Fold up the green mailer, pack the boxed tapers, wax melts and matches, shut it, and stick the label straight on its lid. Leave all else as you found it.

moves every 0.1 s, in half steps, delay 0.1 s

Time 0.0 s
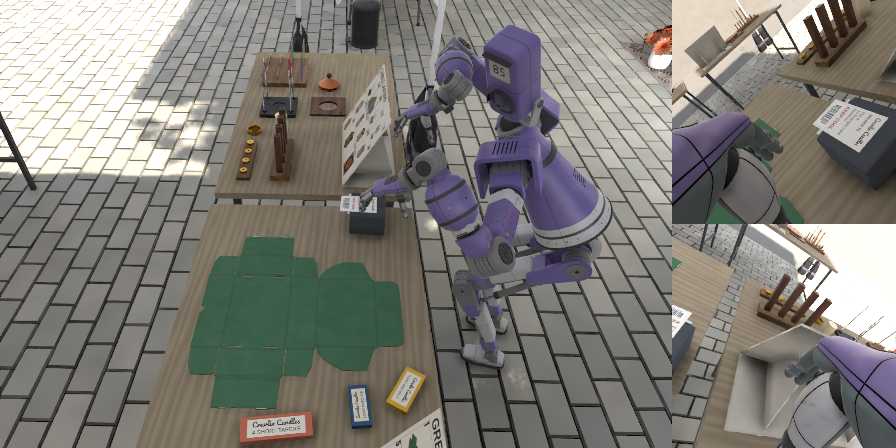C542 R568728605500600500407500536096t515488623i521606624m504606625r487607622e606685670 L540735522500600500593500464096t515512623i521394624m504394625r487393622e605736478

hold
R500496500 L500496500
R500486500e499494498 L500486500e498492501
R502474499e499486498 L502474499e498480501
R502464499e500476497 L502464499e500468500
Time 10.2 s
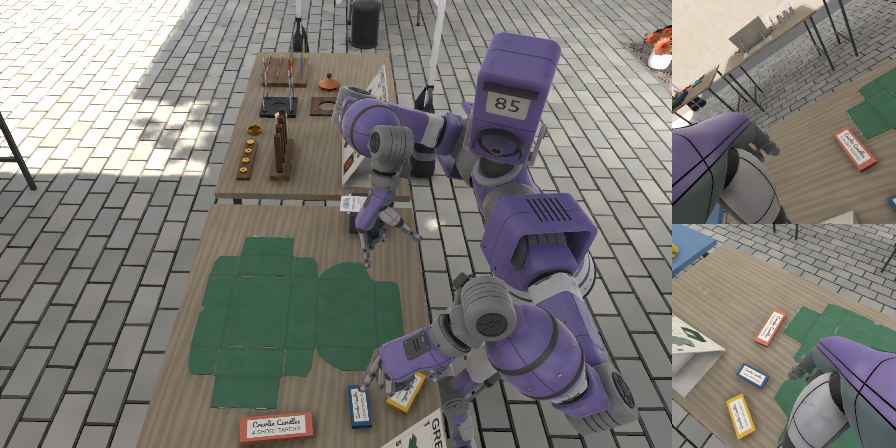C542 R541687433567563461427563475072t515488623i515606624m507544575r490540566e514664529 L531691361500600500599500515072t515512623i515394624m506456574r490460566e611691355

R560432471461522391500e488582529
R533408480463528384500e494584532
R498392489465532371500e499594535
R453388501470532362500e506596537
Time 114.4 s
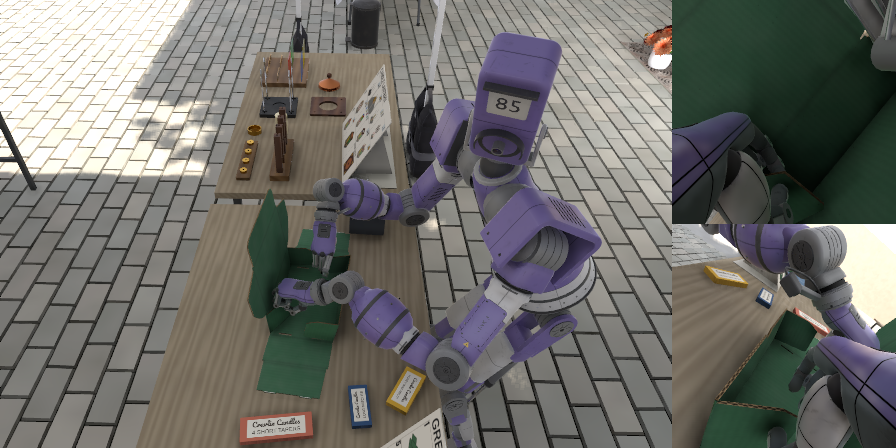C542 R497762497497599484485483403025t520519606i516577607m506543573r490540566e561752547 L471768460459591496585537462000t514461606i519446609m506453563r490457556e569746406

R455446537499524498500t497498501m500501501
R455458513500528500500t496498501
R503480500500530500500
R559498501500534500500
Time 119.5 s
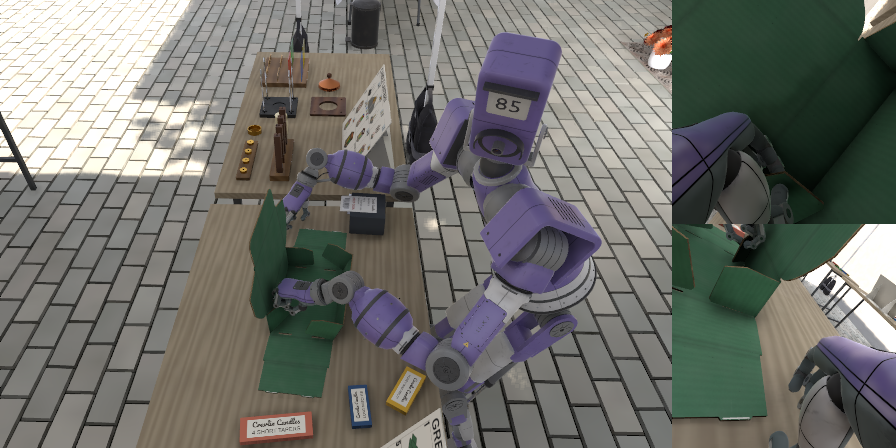C542 R476776548494600494435492424028t516517607i516577607m506543575r490540566e562746563 L471768460459591496585537462000t514461606i519446609m506454563r490457556e569746406

R556496449500532500500
R555494447498534501500e572538461
R553494448500534500500e568534454
R553494448499534498500e564528452
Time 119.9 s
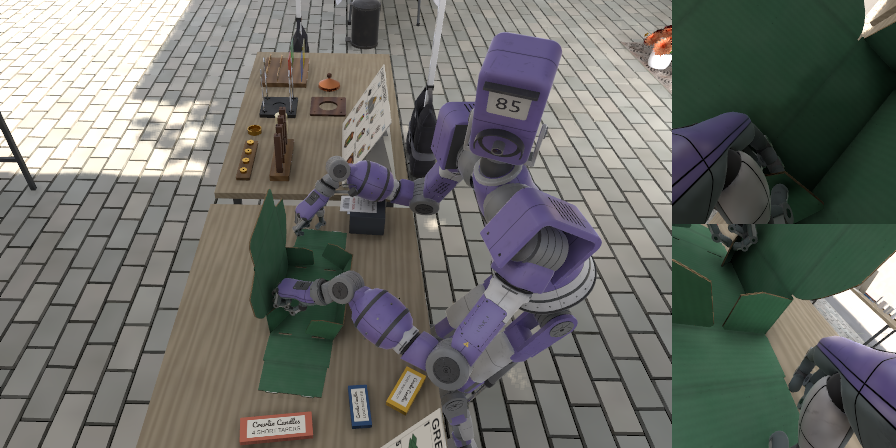C542 R490774536492600496416491446028t516517607i516577607m506543575r490540566e578754556 L471768460459591496585537462000t514461606i519447609m506454563r490457556e569746406

R556496449499532498500e563524448
R554496450502532499500e561516460
R553494448502532499500e561508479
R553494448500532500500e556502491
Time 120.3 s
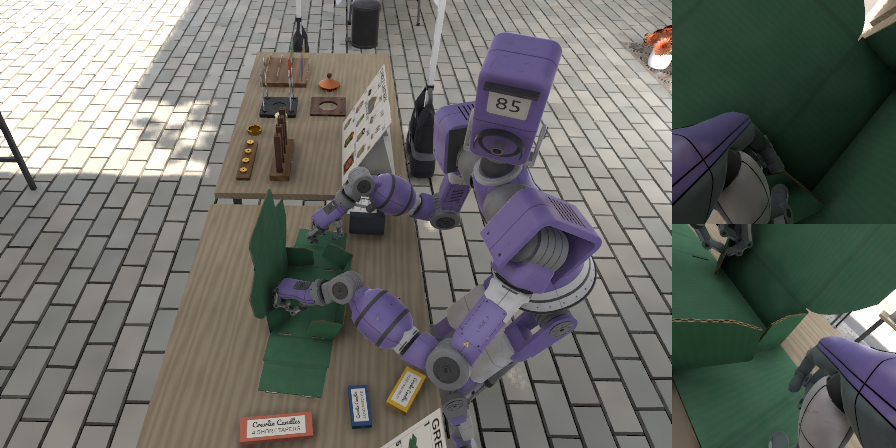C542 R500773526492600498407492465028t516517607i516577607m506543575r490540566e592757547 L471768460459591496585537462000t514461606i519447609m506454563r490457556e569746406

R555496447500534500500e553500491
R550498451499532498500e546498492
R526518472499518498500e528494508
R502540493500506500500e517494514
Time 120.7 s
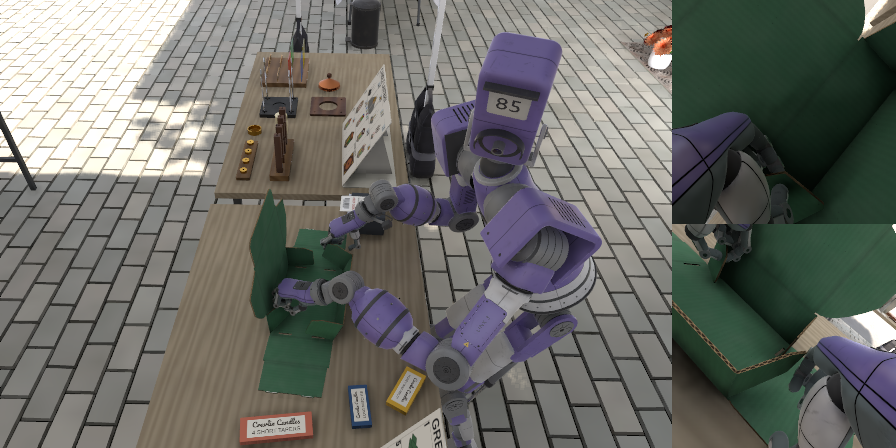C542 R510773516491600499402491485028t516517607i516577607m506543575r490540566e601757546 L471768460459591496585537462000t514461606i519446609m506454563r490457556e569746406

R490544501
R486532502
R478518506500498500500
R470506511500496500500
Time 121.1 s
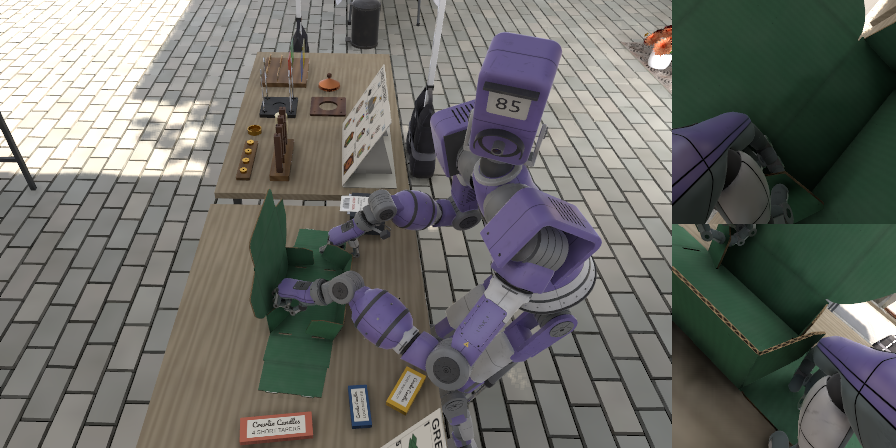C542 R507780517491600499402491485029t516517607i516577607m506543575r490540566e602757547 L471768460459591496585537462000t514461606i519447609m506454562r490457556e569746406

R465504517500494500500
R462504520500492500500
R460504521500490500500
R462502520500490500500t499501500
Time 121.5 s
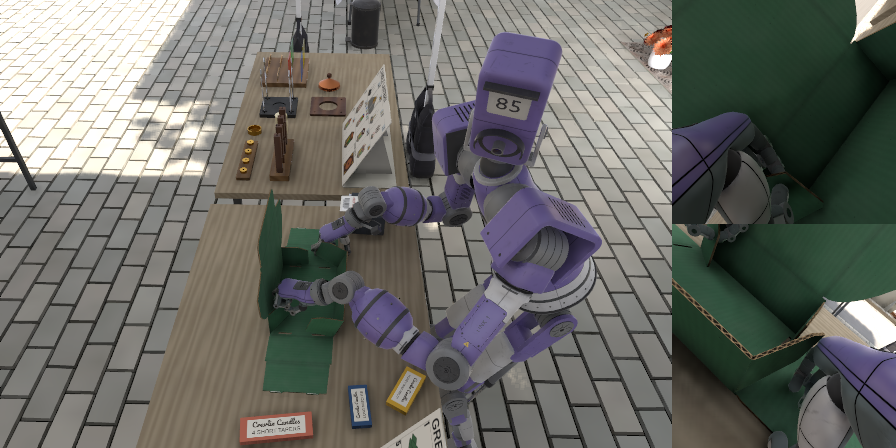C542 R500780521491600499403491480029t517516607i516577607m506543575r490540566e594756552 L471769460459591496585536462000t515461606i519447609m507454561r490457556e569746406

R462502520500490500500
R465502517500490500500 Lt504484488
R475502511
hold
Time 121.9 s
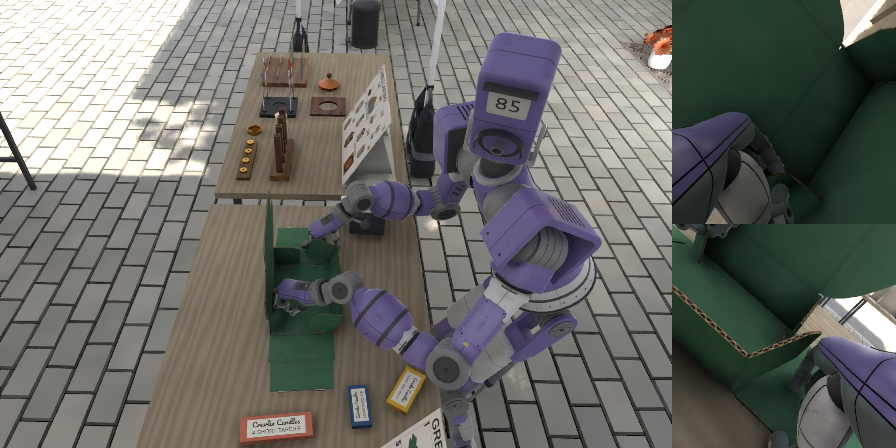C542 R493780524492600498404492474028t516517607i516577607m506543575r490540566e587755556 L471769460459591496585536462000t515460606i519447609m507454560r490457556e569746406

hold
hold
R506482500 L499516498
R505464503500498500500 L496516498
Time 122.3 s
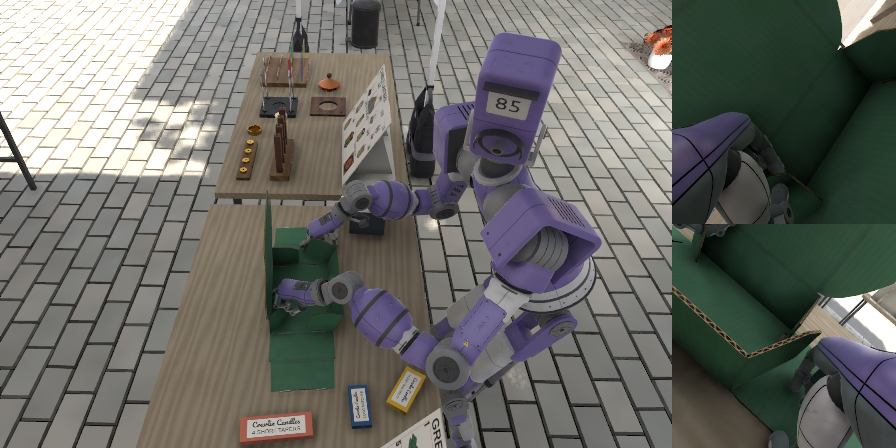C542 R494778524492600498404491474028t516517607i516577607m506543575r490540566e587754556 L471769460459591496585536462000t515460606i519447609m507454560r490457556e569746406

R486470517500486500500
R462486536500474500500 L497518497
R450496546499470498500 L495518497
R446496547500468500500 L495520497
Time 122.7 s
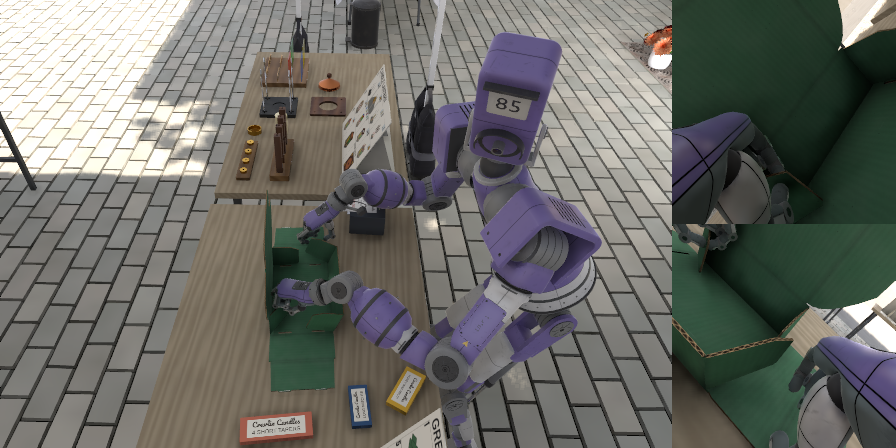C542 R488774531492600497409492459028t516517607i516577607m506543575r490540566e580749565 L470769461459591496585536462000t515460606i519447608m507454560r490457556e568746407

R449496545500468500500
R449494548500468500500
R449496545500470500500
R449496545500470500500e443472510
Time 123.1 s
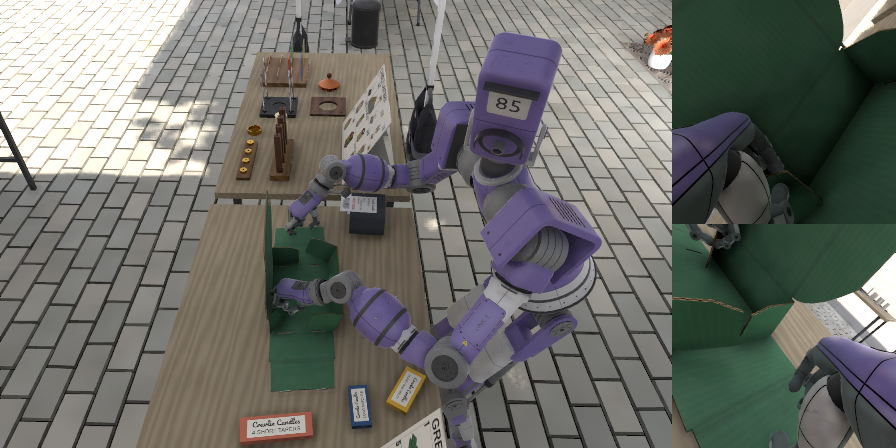C542 R476773542493600495423492436028t516517607i516577607m506543575r490540566e568741573 L470769461459591496585537462000t515460606i519447608m507454560r490457556e568746407

R450496543500470500500
R452498542500472500500
R470514526500482500500
R488530508
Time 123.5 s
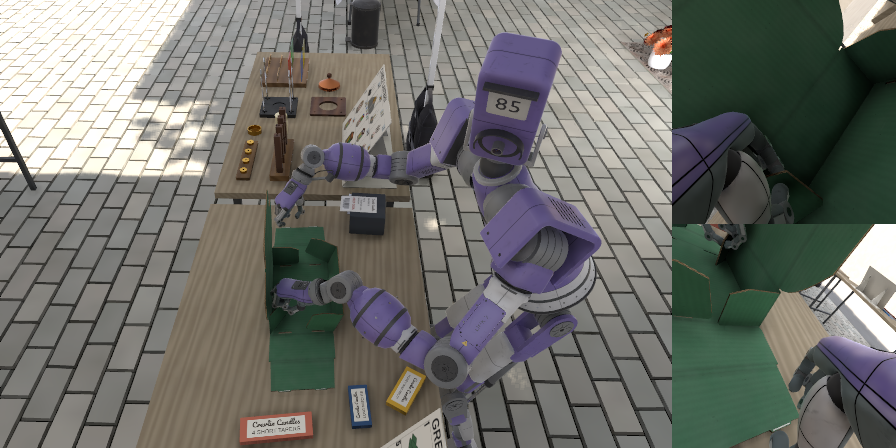C542 R468773549494600494435492425028t516517607i516577607m506543575r490540566e557736573 L470769461459591496585537463000t515460606i519447608m507454560r490457556e568746407

R499524498
R499510498
hold
hold
R499502498 L498514494e499494493
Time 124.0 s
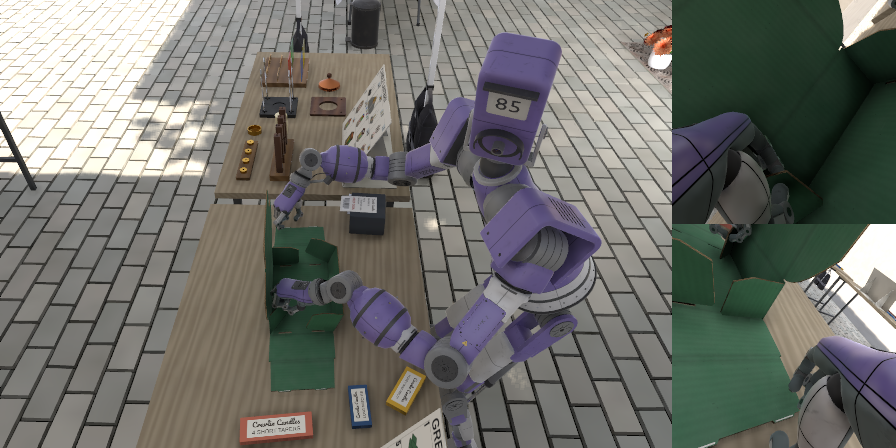C542 R468776549494600494435492424028t516517607i516577607m506543575r490540566e557737573 L470769461459591496585537462000t515460606i519447608m507454560r490457556e568746407

L498508494
L495508494
L492510494
L493512495
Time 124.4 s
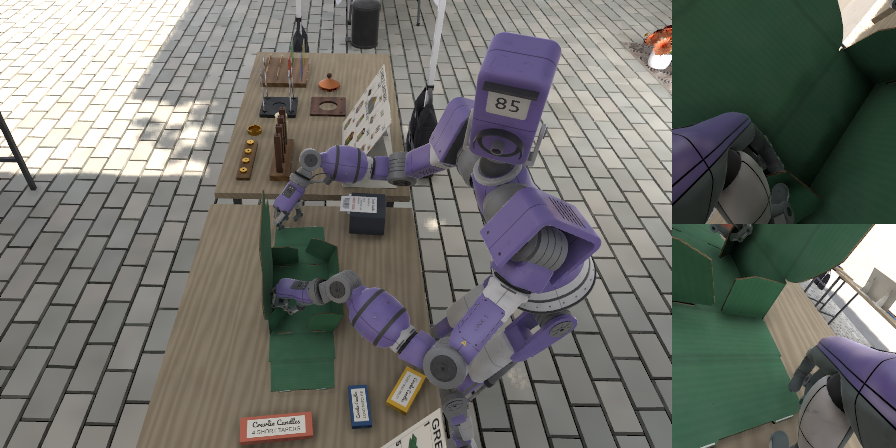C542 R468776549494600494435492424028t516517607i516577607m506543575r490540566e557737573 L469768460460591496585536462000t515460606i519447608m507454561r490457556e567745406

L495518494
hold
hold
hold
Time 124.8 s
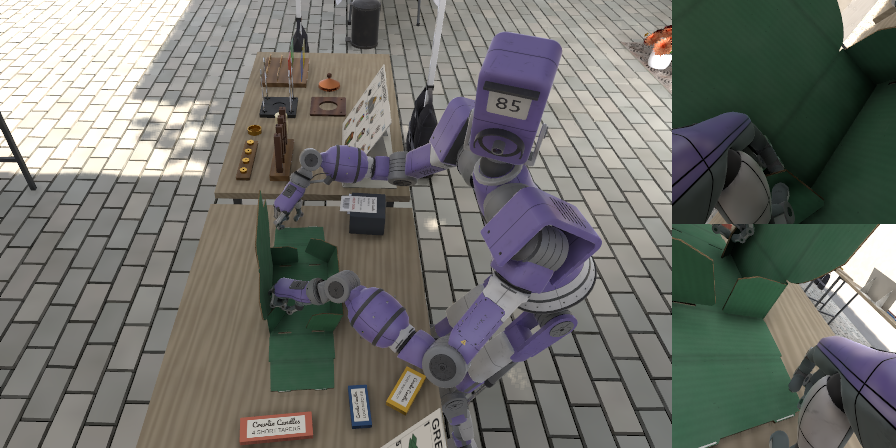C542 R468776549494600494435492424028t516517607i516577607m506543575r490540566e557737573 L469768460459591496585536462000t516460605i519447608m507454561r490457556e567745407

R497512497 L497518497
R498522494 L499520498
R498522491 L499520498
R498514489
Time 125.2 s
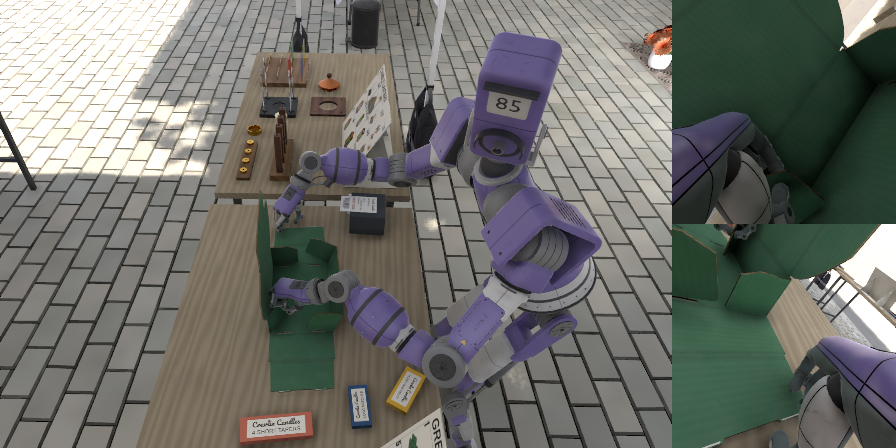C542 R468780548494600494435492424028t516517607i516577607m506543575r490540566e557737571 L469768461459591496585536463000t515460605i519447608m507454561r490457556e567745407

R499506487
R498504486
R500502484
R500502484
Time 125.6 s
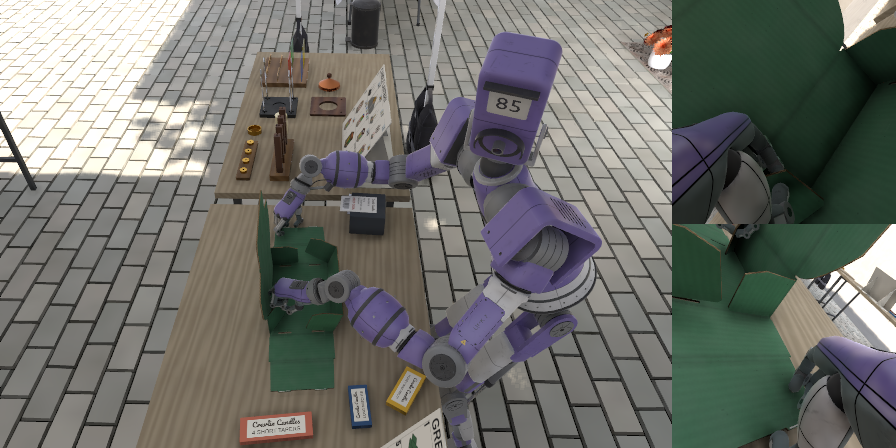C542 R469780546494600494435492424028t514517607i516577607m506543575r490540566e557738571 L469768461459591496585537463000t515461605i519447608m507454561r490457556e567745407

R499502487
Rt503501499
R498504491
Rt505501499
R498500491
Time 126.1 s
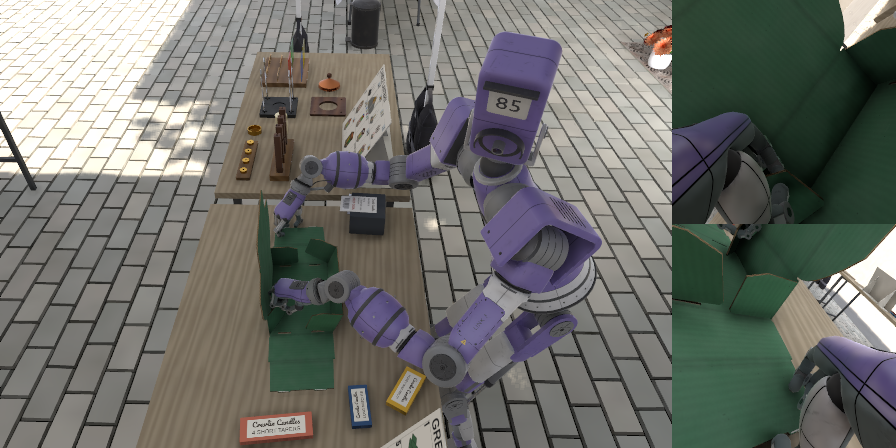C542 R469780545494600495435492424029t513516607i516577607m506543575r490540566e557738570 L469769461459591496585537463000t515461605i519447608m507454561r490457556e567745407

R498488489t505502499
R498474489t505502499 Lt505484490
R500464484t506503498
R500460479
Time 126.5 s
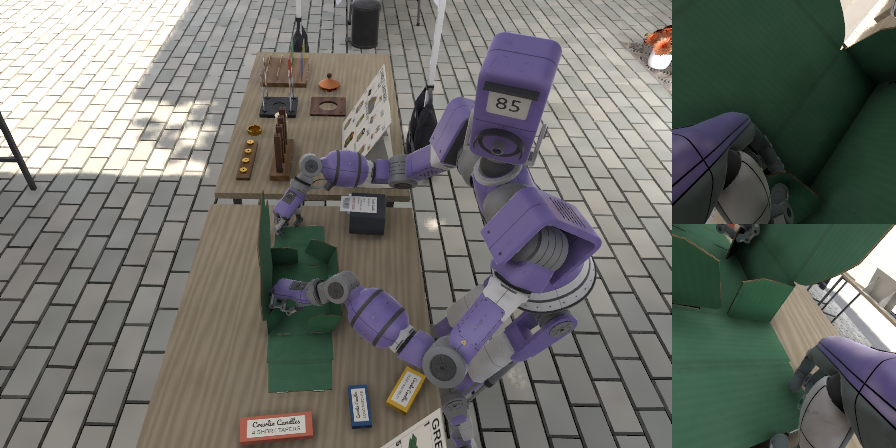C542 R469776545494600495435492424029t514516607i516577607m506543575r490540566e557737571 L469769460459591496585537463000t515460605i519447608m507454561r490457556e567745407

R505460472494500502500
R508462467493500504500
R512468463491502505500t506502498
R518476469490500506500
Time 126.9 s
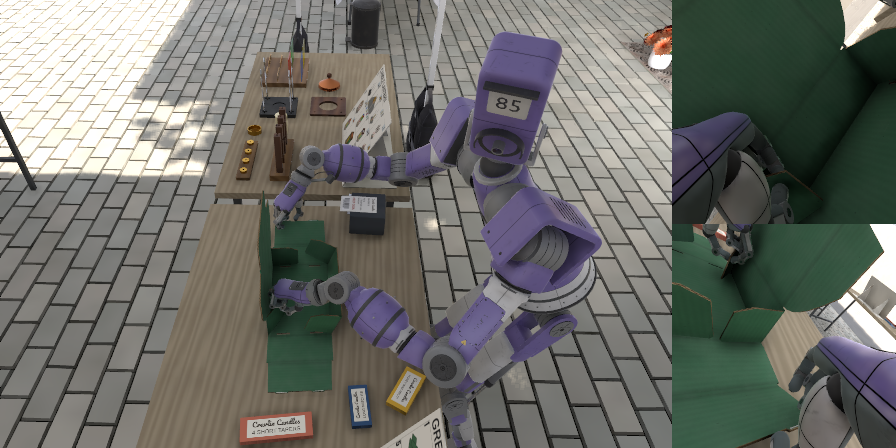C542 R470766539491599491436487425026t515519606i516577607m506543575r490540566e558737572 L469769460459591496585537463000t515460605i519447608m507454561r490457556e567745406

R519500513485494510500t506500499 L500518503
R513524560481490514500t504498500 L497516503
R505546567478490517500t498498501 L495514504
R501560544479492516500t496498501 L494514502
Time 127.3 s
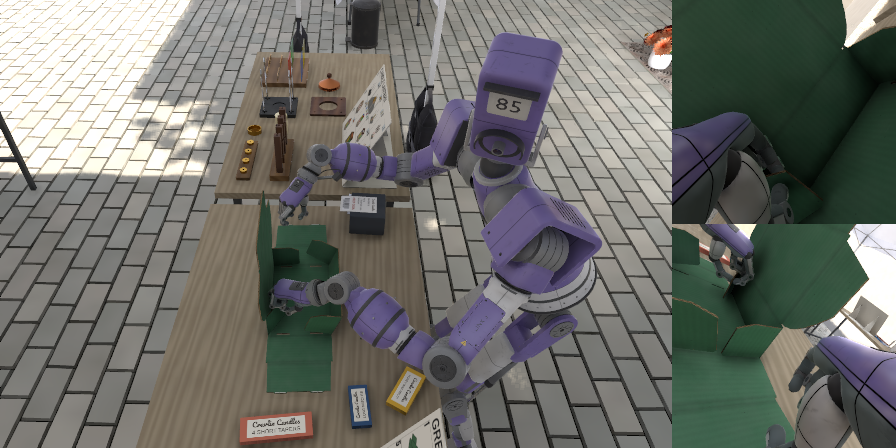C542 R473767545483596480441474423026t521519606i516577607m506543575r490540566e565739574 L468769460459591496585537462000t515460605i519447608m507454561r490457556e567745407

R499552511485496510500t496498501
R501538489
R501520467503500497500
R502504453509498492500
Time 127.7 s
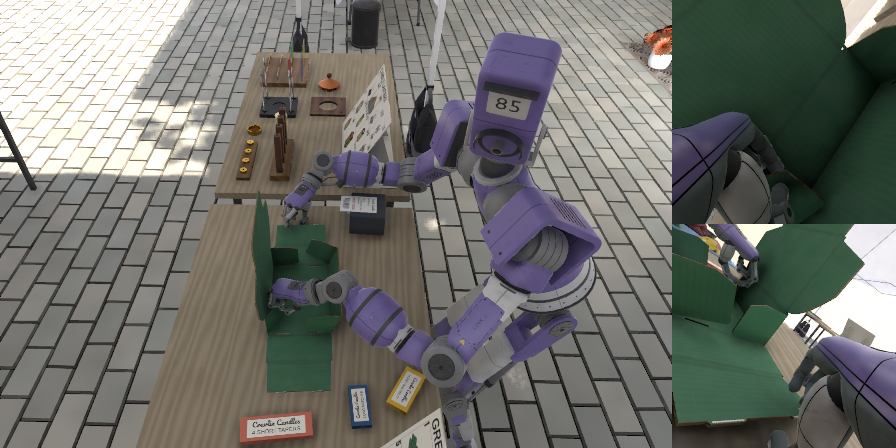C542 R473777546478593471445463425028t516517607i516577607m506543575r490540566e566742571 L468768460459591496585536462000t515460605i519447608m507454561r490457556e566744407

R502482456512496492500
R501462465513492491500
R501452467513490491500
R501452467512490492500
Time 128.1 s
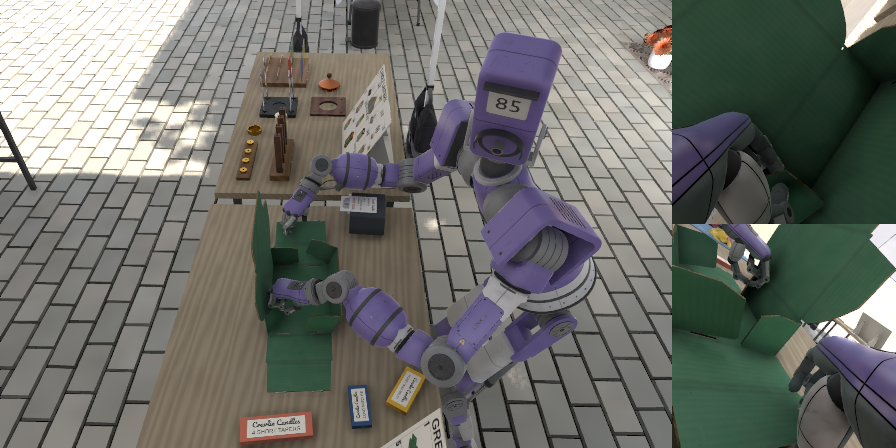C542 R474772537485597479447474419029t516517607i516577607m506543575r490540566e563740572 L468768460459591495585536462000t515460605i519447608m507454561r490457556e566744407

R504454465508490493500
R505456466503488497500t500501499
R504454465500486500500e478494493
R504456465500488500500e477496488
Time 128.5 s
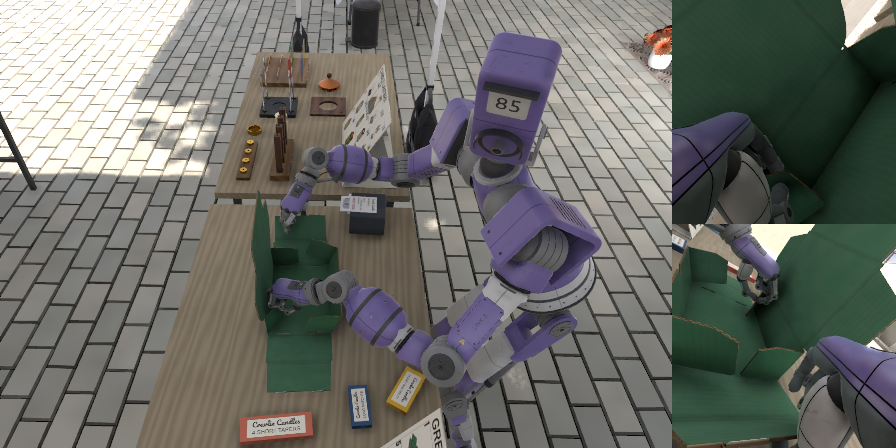C542 R475760529490598482454480413028t516517607i516577607m506543575r490540566e558737572 L468768460459591496585536462000t515460605i519447608m507454561r490457556e566745407

R506464461499488498500
R506468455499488498500
R505472454500486500500
R505474448500486500500
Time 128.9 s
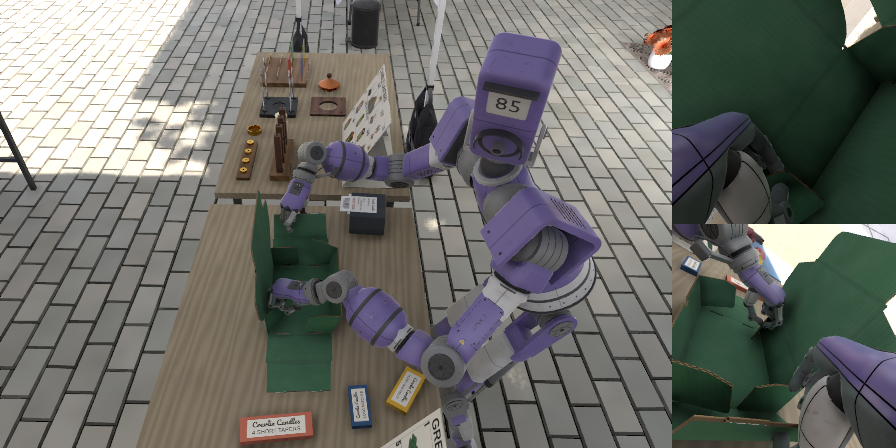C542 R477753521492598482462480410028t515517607i516577607m506543575r490541566e552736569 L468768460459591495585536462000t515460605i519447608m507454561r490457556e566744407

R508476430499484498500
R510482411499480498500t503501499r500499499
R512498402499478498500
R512508413497480497500t504502499
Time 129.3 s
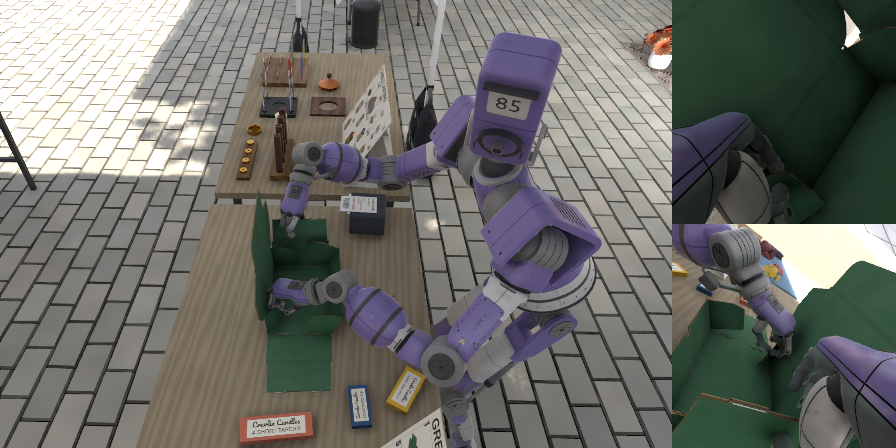C542 R479747503494598482477481405029t514516607i516577607m506543575r490542566e545735562 L468768460459591496585536462000t515460605i519447608m507454561r490457556e566744407

R509484471496482498500r501498499
R501458531494486500500t504505498r501498498
R496460581494490500500t502503498r500499499
R497480600496490498500
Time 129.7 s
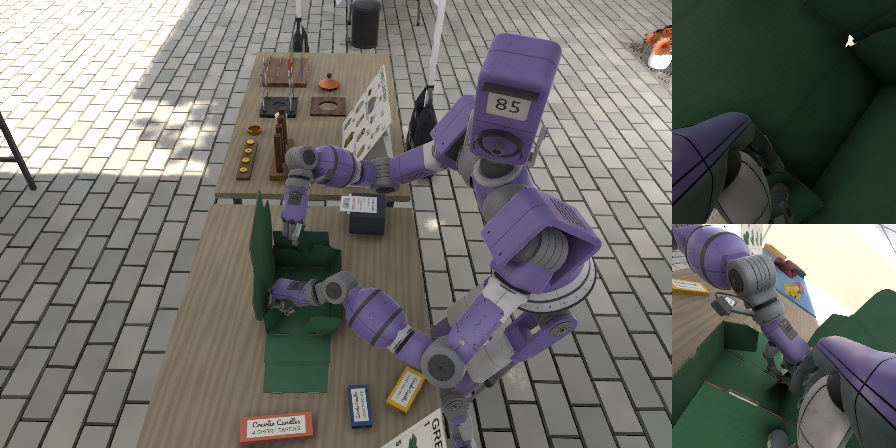C542 R480741507497598479489479403027t518519606i516577607m506543575r490540566e542731563 L468768460459591496585536462000t515460605i519447608m506454562r490457556e566744407

R497492606497490500500
R498492610497490500500t498498500
R498494608497490500500t498498501
R497500603497488500500t498498501e506462543
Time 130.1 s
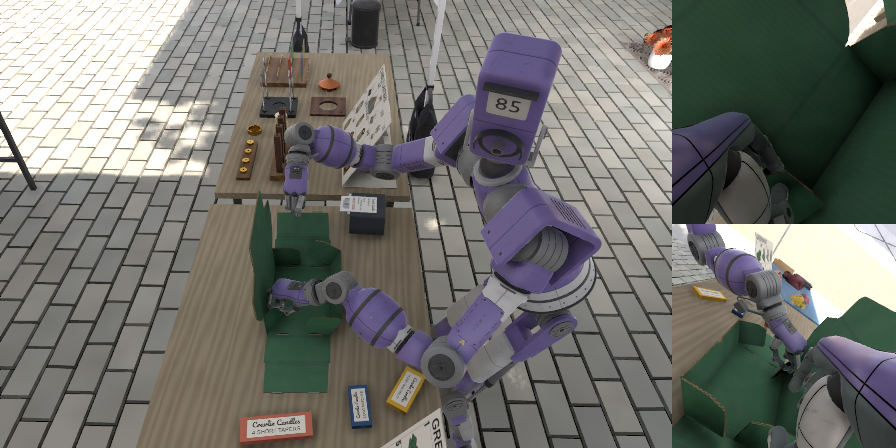C542 R480739527499597477496477403026t518519606i516577607m506543575r490540566e544726573 L468768460459591496585536462000t515460605i519447608m506454562r490457556e566744407

R495522597497488500500e503466534
R493542583497490500500e499480517
R494534548499494498500
hold
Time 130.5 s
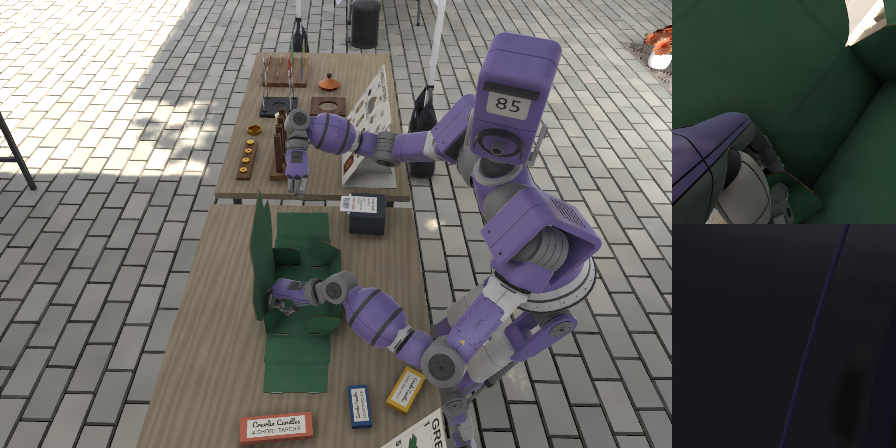C542 R480744546501597474503474403028t516517607i516577607m506543575r490540566e545721578 L468768460459591496585536462000t515460605i519447608m506454562r490457556e566744407

hold
R499500498
hold
Rt501498504i500503506m500500504r500500501
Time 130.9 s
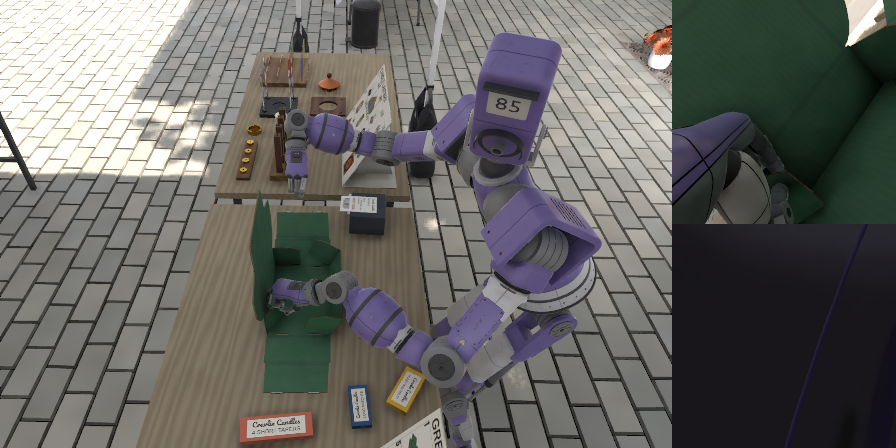C542 R480745547501597475504475403028t516517607i516577608m506543575r490540566e545721578 L468768460459591496585536462000t515460605i519447608m506454562r490457556e566744407

Rt502491512i500512514m499503520r500498513
Rt501481516i502522516m498525542r499510539
Rt496477512i504523509m498548543r497546553
Rt498482504i505513502m499557526r498564539
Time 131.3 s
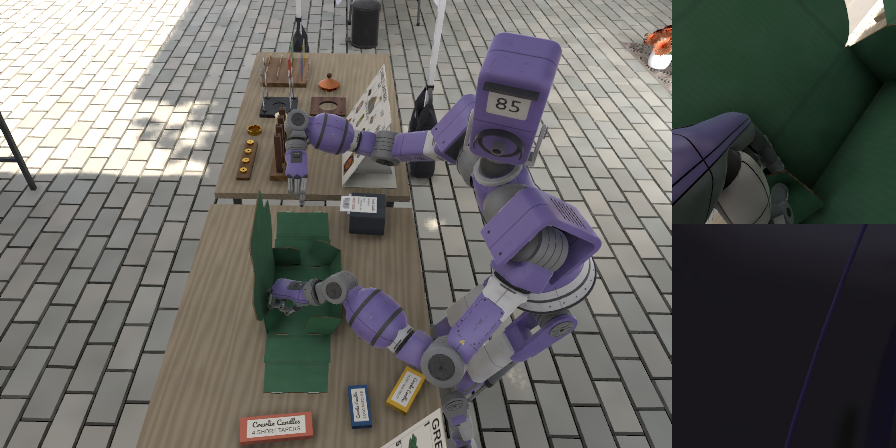C542 R480745547501597475504475403070t517498624i518601625m504567618r489552608e545721578 L468768460459591496585536462000t515460605i519447608m506454562r490457556e566744407

Rt499490500i503505500r499553514
Rt500495499m500518500
Rr500509498
R498502501r500504499
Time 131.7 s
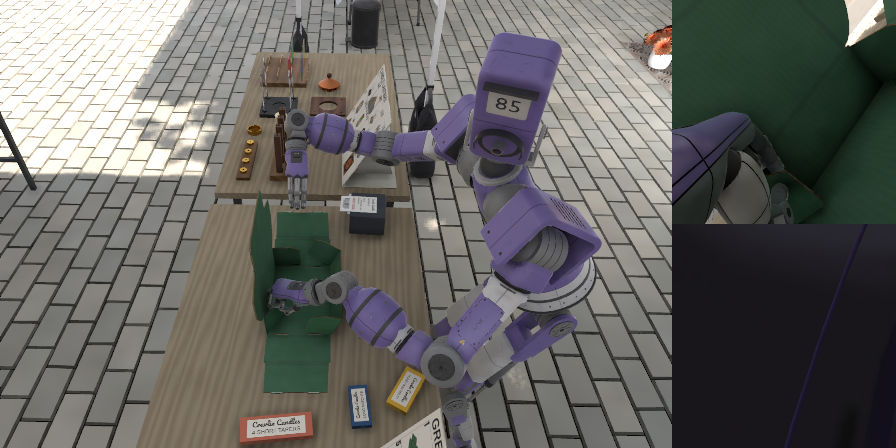C542 R480745547501597475504475403096t515488623i521604625m504606625r488605622e545721578 L468768460459591496585536462000t515460605i519447608m506454562r490457556e566744407

R508506506500506500500 L501516504
R517510514500512500500 L501518504
R515518524 L501520504
R504524531 L500520506
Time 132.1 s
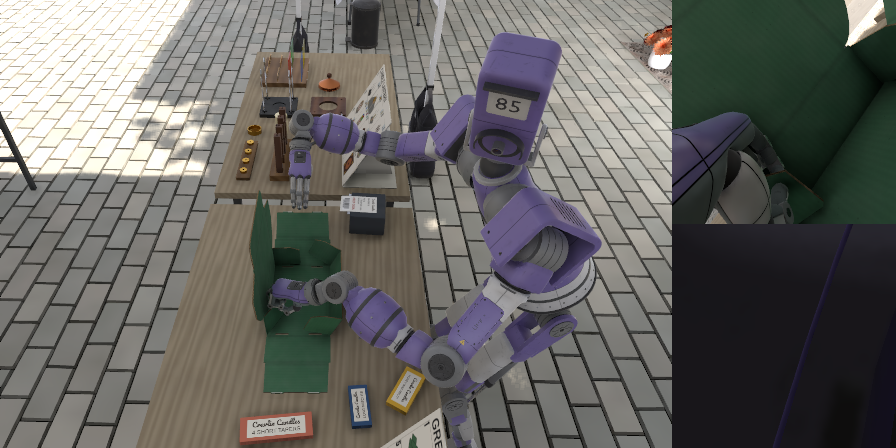C542 R483747550499597475499475403096t515488623i521604625m504606625r488607622e549723581 L468768460459591496585537462000t515460605i519447608m506454562r490457556e566744407

R497532530
R495534525
R497534518
R498534510
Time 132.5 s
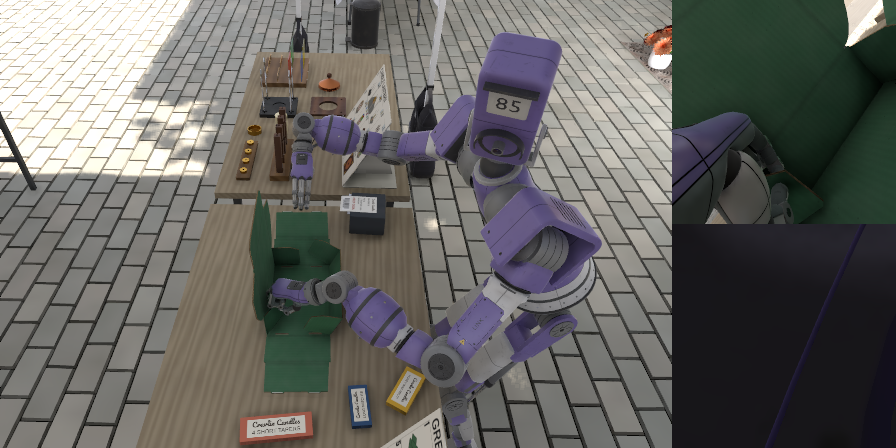C542 R483753555499597474499474403096t515488623i521604625m504606625r488607622e550723581 L467768460459591496585537462000t515460605i519447608m506454562r490457556e566744407

R498536501497500500500 L500522503
R497534497
R496530493497500500500
R498530489496500498500
